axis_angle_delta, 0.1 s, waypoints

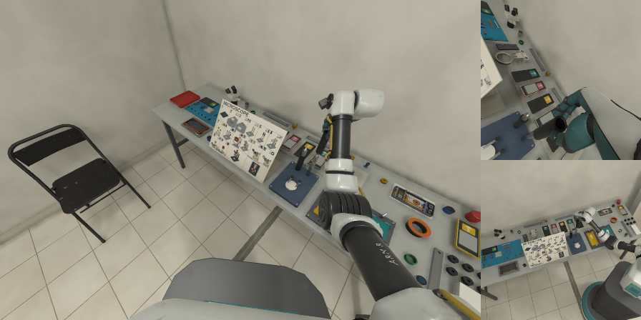R 650 -288 318, 0 3 -100, 99 -10 0, 22, tips 14 27 125, 24 63 126, 6 65 125, -10 43 56, -22 41 51. Base. Camera 70 6 783, 65 7 -76, 10 -99 0

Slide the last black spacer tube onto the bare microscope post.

position: 0.3 -0.2 -1.1; rotation: 0.97 -0.17 -0.17 1.0; gripper: 0.7; thumb: 0.2 2.0 -0.6; index: -0.2 -1.3 -0.4; middle: 0.0 -0.9 -0.3; ring: 0.0 -0.1 0.0; little: 0.0 0.0 0.0
base: 0.0 0.0 0.0
